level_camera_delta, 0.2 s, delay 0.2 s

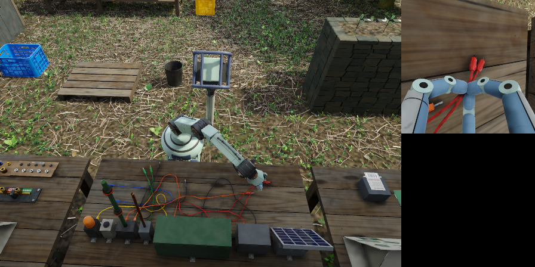R 342 1300 812, 47 86 22, 76 -27 -59, 1, tips 0 -9 133, 4 2 134, -9 6 133. Base. Camera 1359, 0 74 67, 100 0 0

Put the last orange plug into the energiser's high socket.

R536507469500502500499t500504497i495498496m506496497 B500500500
